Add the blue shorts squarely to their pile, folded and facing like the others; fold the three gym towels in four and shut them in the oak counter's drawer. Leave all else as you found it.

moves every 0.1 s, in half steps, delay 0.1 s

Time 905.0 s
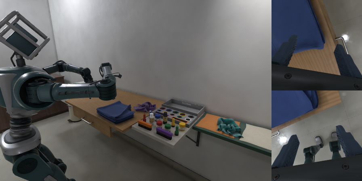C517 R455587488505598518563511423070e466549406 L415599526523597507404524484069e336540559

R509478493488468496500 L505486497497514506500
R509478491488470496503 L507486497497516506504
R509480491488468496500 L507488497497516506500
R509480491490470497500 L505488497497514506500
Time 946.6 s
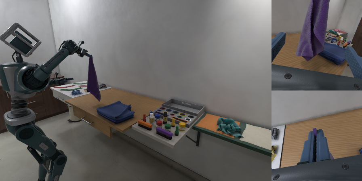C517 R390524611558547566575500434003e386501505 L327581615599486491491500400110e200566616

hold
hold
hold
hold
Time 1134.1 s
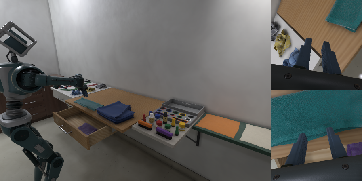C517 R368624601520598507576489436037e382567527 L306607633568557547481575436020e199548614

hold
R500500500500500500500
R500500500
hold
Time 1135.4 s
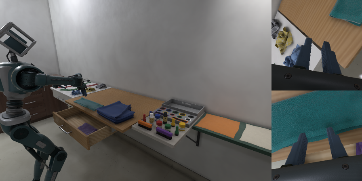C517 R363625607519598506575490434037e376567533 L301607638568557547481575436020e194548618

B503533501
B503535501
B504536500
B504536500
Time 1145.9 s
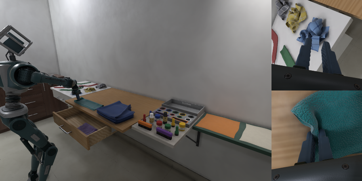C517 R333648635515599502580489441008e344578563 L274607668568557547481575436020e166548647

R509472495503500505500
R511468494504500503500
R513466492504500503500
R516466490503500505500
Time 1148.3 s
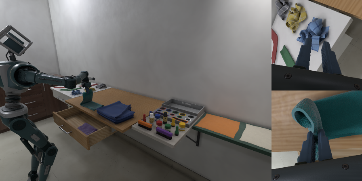C517 R373616604496597526576520438007e372567515 L274607668568557547481575436020e166548647

R541516470505502507500
R539520469505502507500
R537522471505502505500
R536522473505502505500
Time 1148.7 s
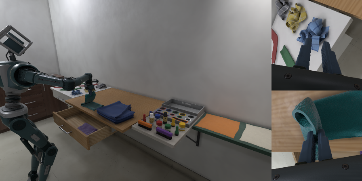C517 R382620597491595529574526438007e373568508 L274607668568557547481575436020e166548647

R532524474505500505500
R530526476503500505500
R528530478503502505500
R525534479503502505500
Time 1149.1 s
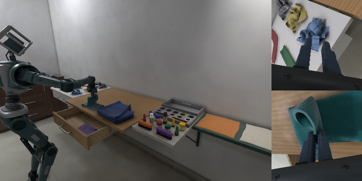C517 R388624592488594532573530438007e372569503 L274607668568557547481575436020e166548647

R523538481504502503500
R523538483504502503500
R514524490
hold
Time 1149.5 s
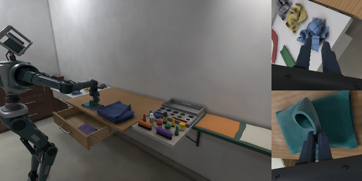C517 R394633587486593535571534438007e371572501 L274607668568557547481575436020e166548647

hold
hold
hold
R505512495
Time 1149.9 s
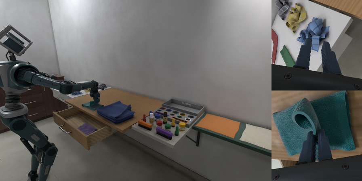C517 R395634587486593535570534438007e371572501 L274607668568557547481575436020e166548647

R510522489500500502500
R512526488
R512524490498498502500
R510524489
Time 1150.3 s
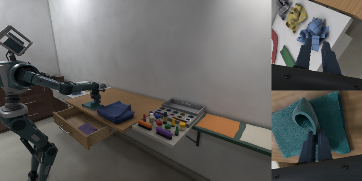C517 R397638585485593535570535438007e371574501 L274607668568557547481575436020e166548647

R507524491
R507520493498500502500
R509516493498500502510
R509510493496498499504
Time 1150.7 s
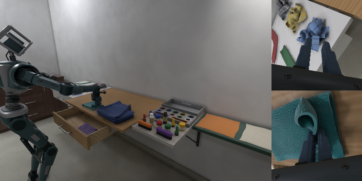C517 R398643583484593533570534438007e370575502 L274607668568557547481575436020e166548647

R507506493496500497514
R507502495496500497500
R507500493494500497513
R507500495494500497500
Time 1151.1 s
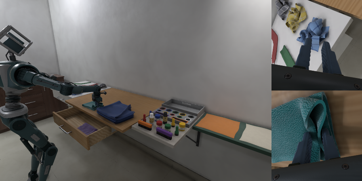C517 R400644582485594530571531437025e370575503 L274607668568557547481575436020e166548647

R507502495495500495512
R507502495495498495500
R505500495494498497512
R505500497
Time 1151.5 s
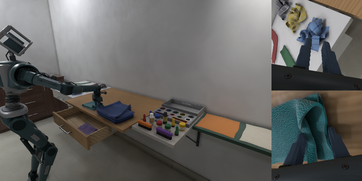C517 R402644581488596526572527436046e370575504 L274607668568557547481575436020e166548647

R502502498496500497500
R502500498496500497500
R500500500
R500500500
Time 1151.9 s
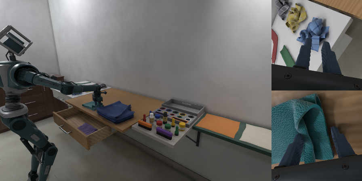C517 R402644580489597524573524436052e371575505 L274607668568557547481575436020e166548647

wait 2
R504502499498500498500
R507504497495500493500
R508504497495500493500
R509504495495500493500
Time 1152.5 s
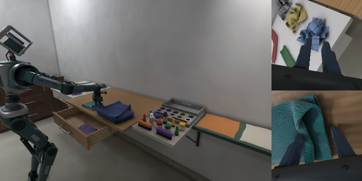C517 R403645580490597523573522435052e371574505 L274607668568557547481575436020e166548647

R511504492495500495500
R512502490496500497500
R514502488498500498500
R514502486498500498500
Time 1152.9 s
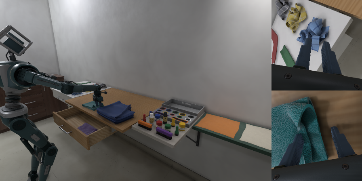C517 R405645578494598519574517435052e371574505 L274607668568557547481575436020e166548647

R512502488498500498500
R509500491498500498500
R505490497
R500480500502500502500
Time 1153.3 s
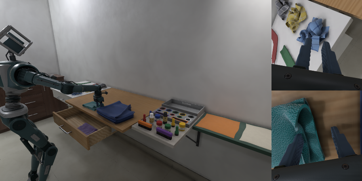C517 R407645576496598518574515435052e371574505 L274607668568557547481575436020e166548647

R497476504
R495478505504500503497
R488486510503500505497
R482494513503500505500
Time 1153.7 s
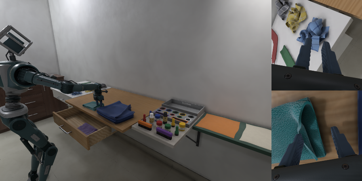C517 R407641576495598519574517435051e371572504 L274607668568557547481575436020e166548647

R475498519504500503500
R473500520504500503500
R482500513502500502500
hold
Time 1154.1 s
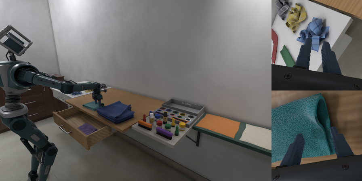C517 R402640580492597522573520435049e371573504 L274607668568557547481575436020e166548647

hold
hold
R503510496498500500500
R505520493496500497500
R506524489497500495500
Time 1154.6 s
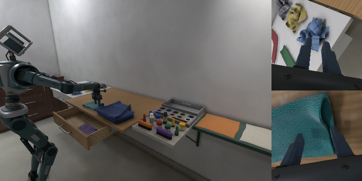C517 R402641580492597521573520435049e371573504 L274607668568557547481575436020e166548647

R506520489
R503512492498500500500
R502504498498500500500
hold
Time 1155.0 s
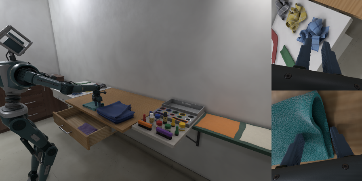C517 R403645578493598519574518435049e371574504 L274607668568557547481575436020e166548647

R500500500
hold
R500504500
R500508500
R500510500
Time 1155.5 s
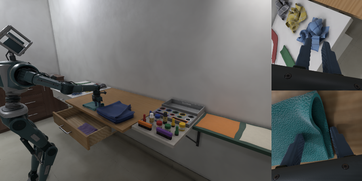C517 R403645578494598519574517435049e371574504 L274607668568557547481575436020e166548647

R500510500
R500512500
R500512500
R500512498
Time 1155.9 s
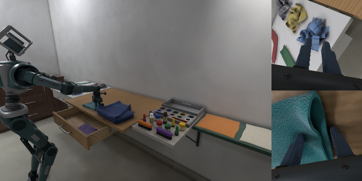C517 R403647578494598519574518435049e370575505 L274607668568557547481575436020e166548647

R500498500
hold
hold
hold
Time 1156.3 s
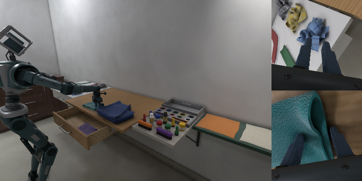C517 R403647578494598519574518435049e370575505 L274607668568557547481575436020e166548647

hold
hold
R498502500503500505500
R498502502509500509500
R498502502510500512500
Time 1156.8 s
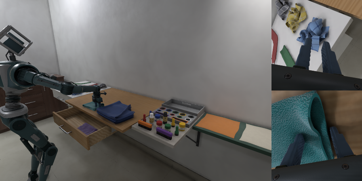C517 R403647578492598520574519435049e370575505 L274607668568557547481575436020e166548647

R498502502508500511500
R498502502505500509500
hold
hold
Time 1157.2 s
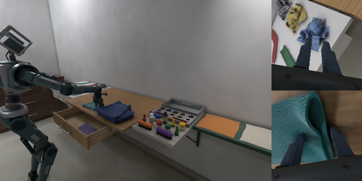C517 R403647578485595526572529436049e370576504 L274607668568557547481575436020e166548647

R496504501500500500495
hold
R498506502
hold
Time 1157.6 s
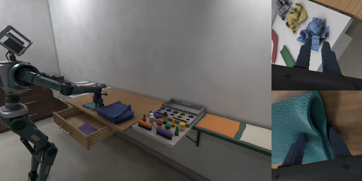C517 R402647579485595526572528436044e370576504 L274607668568557547481575436020e166548647

hold
R500506502
R500506502500498502495
hold
R498506502502500500500
